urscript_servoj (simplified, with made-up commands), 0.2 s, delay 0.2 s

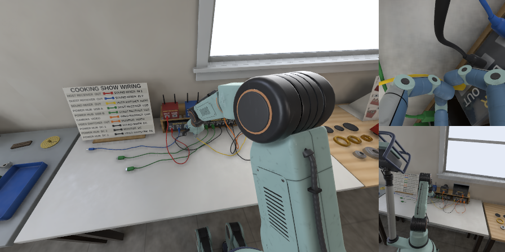R joints -11 24 100 -17 23 25, 571 99 27, 40 0 -92, 92 0 40, 6, tips 0 8 121, 11 5 132, -11 5 132. Torso joints 164. Base. Head -8 45. Camera 61 199 596, 70 -10 -71, -14 -99 0
servoj([-0.1997, 0.4225, 1.7424, -0.2968, 0.3940, 0.4434])
rq_move(245)
set_thumb([0.000, 0.008, 0.121])
set_index([0.011, 0.005, 0.132])
set_middle([-0.011, 0.005, 0.132])
set_torso([0.164])
set_base([0.000, 0.000, 0.0000])
set_head([-0.1394, 0.7863])

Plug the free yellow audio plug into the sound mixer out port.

servoj([-0.2006, 0.3771, 1.7655, -0.2569, 0.4251, 0.3743])
rq_move(225)
set_thumb([0.000, -0.021, 0.134])
set_index([0.013, 0.008, 0.133])
set_middle([-0.013, 0.008, 0.133])
set_head([-0.1394, 0.7878])
